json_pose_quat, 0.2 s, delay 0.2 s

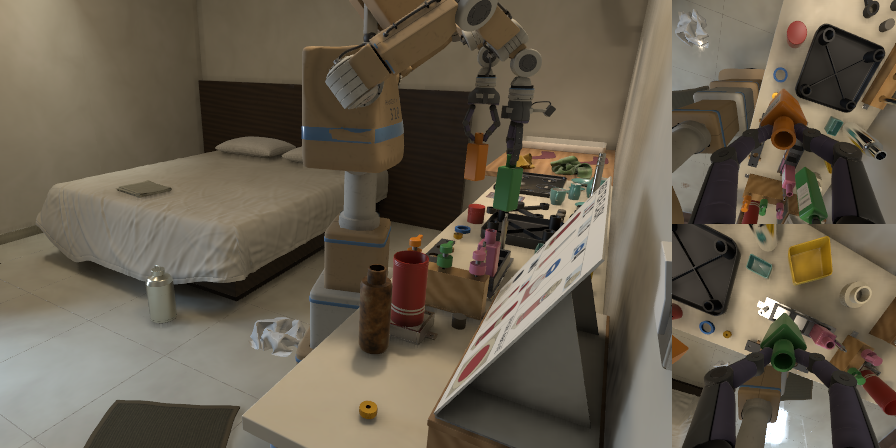R 413 -64 314, 0 0 -100, 8 -100 0, 19, tips 0 -19 145, 0 17 145. L 342 173 333, 0 0 -100, 100 6 0, 19, tips 0 18 145, 0 -18 146. Base. Camera 235 -1323 544, -21 92 -33, 97 23 1
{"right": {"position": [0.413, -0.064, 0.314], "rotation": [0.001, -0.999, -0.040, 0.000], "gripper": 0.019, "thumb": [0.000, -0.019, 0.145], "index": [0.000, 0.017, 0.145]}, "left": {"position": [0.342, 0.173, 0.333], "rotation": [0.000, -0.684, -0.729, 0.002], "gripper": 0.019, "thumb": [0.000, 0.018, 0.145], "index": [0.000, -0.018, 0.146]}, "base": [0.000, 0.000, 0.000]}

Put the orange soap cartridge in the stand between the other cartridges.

{"right": {"position": [0.413, -0.057, 0.219], "rotation": [0.002, -0.972, -0.236, -0.002], "gripper": 0.004, "thumb": [0.000, 0.000, 0.137], "index": [0.000, -0.012, 0.131]}, "left": {"position": [0.345, 0.182, 0.334], "rotation": [0.001, -0.684, -0.729, 0.002], "gripper": 0.004, "thumb": [0.000, -0.003, 0.136], "index": [0.000, 0.012, 0.131]}}
